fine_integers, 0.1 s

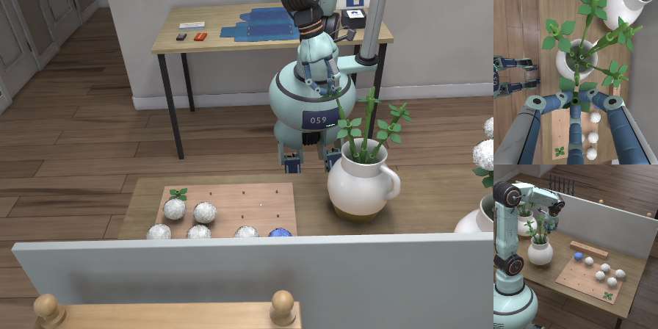R 365 -81 391, 23 28 -93, 81 -59 2, 9, tips 0 -13 146, 11 6 146, -11 5 145. Base. Camera 1308 -394 930, -78 6 -63, 13 99 -6
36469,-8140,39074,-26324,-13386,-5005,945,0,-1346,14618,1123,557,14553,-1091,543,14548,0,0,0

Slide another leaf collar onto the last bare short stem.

36671,-7646,38871,-26384,-13247,-4897,0,0,204,13774,-501,-575,13425,439,-714,13447,1,-3,1
